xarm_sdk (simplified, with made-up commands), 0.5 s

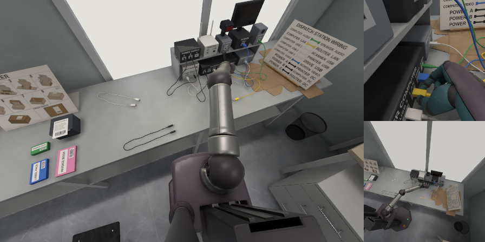R 843 -292 38, 65 11 -75, 17 -99 0, 1, tips 15 36 123, 16 59 125, 7 45 63, -10 43 55, -22 42 51. Base. Head -6 61. Camera 7 145 751, 48 -5 -87, -11 -99 0
arm.set_servo_cartesian([842.7, -292.2, 38.2, 179.7, -41.2, 10.0])
arm.set_gripper_position(12)
arm.move_thumb(14.7, 35.8, 123.3)
arm.move_index(15.7, 58.8, 125.2)
arm.move_middle(6.9, 45.4, 62.8)
arm.move_ring(-10.4, 43.2, 55.5)
arm.move_little(-22.0, 42.0, 50.8)
base.move(0.0, 0.0, 0.0)
head.move(-6.4, 60.8)

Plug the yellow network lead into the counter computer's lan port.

arm.set_servo_cartesian([840.0, -295.4, 37.9, 179.8, -41.5, 10.4])
arm.set_gripper_position(0)
arm.move_thumb(20.6, 57.2, 114.6)
arm.move_index(19.8, 35.4, 115.1)
arm.move_middle(6.9, 45.4, 61.8)
arm.move_ring(-10.5, 43.5, 55.0)
arm.move_little(-21.6, 41.9, 50.9)
base.move(0.2, 0.1, 0.1)
